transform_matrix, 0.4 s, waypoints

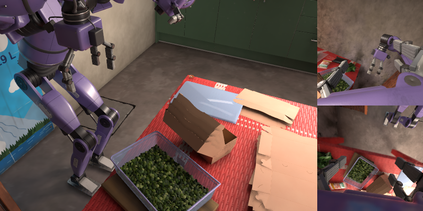R 427 -318 1061, 0 0 -100, 0 100 0, 128. L 512 -82 1210, 6 -99 15, -80 4 59, 128. Camera 880 -789 1459, -35 70 -62, 89 45 0
right matrix: -1.000 0.000 0.000 0.427 0.000 1.000 0.000 -0.318 0.000 0.000 -1.000 1.061; gripper: 0.128
left matrix: 0.592 -0.804 0.060 0.512 0.159 0.044 -0.986 -0.082 0.790 0.593 0.154 1.210; gripper: 0.128

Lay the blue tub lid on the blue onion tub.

right matrix: -1.000 0.000 0.000 0.427 0.000 1.000 0.000 -0.318 0.000 0.000 -1.000 1.060
left matrix: 0.802 -0.332 0.496 0.595 0.518 -0.024 -0.855 -0.056 0.296 0.943 0.153 1.161
